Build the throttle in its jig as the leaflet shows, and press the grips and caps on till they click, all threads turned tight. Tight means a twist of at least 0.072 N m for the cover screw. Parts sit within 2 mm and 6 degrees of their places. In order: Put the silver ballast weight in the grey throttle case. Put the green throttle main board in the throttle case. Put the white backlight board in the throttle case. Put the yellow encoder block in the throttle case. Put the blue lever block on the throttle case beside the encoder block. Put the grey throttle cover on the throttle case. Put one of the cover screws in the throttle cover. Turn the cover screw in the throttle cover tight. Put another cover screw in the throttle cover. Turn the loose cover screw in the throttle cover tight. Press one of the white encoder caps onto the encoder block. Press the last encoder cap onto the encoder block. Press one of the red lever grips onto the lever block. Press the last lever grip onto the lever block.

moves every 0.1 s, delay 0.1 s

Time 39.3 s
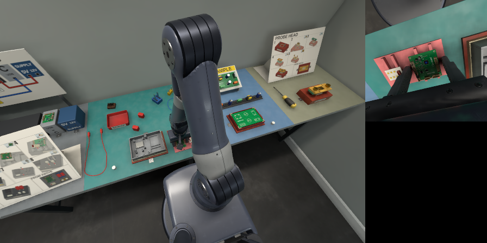C557 R497681331500600500405500470064e505539317 E483557

R501499499500500500494
R501499499500500500494
R501500500500500500494
R501500500500500500494
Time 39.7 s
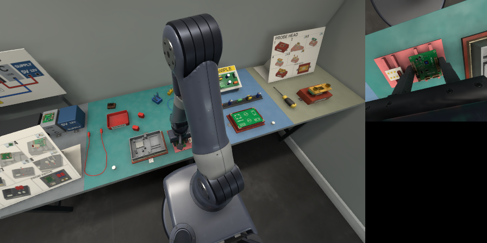C557 R498681330500600500405499470052e505539317 E483557

hold
R500500500500500500494
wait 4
R501484500
R499468500
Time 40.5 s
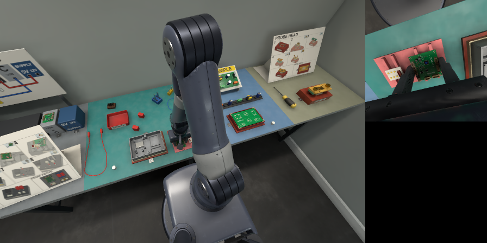C557 R498680330500600499405499470051e505539317 E483557

R490461498
R478462498
R464472498
R455486497
